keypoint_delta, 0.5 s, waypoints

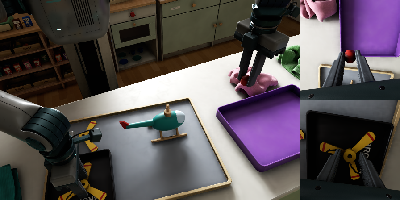R -232 602 274, 0 100 0, 21 0 -98, 46. L 267 450 523, 0 100 0, 47 0 -88, 26. Camera 1349, -5 71 71, 100 6 0

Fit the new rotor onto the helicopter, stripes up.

R493465537498499508501500492 L500500500488499523512500477
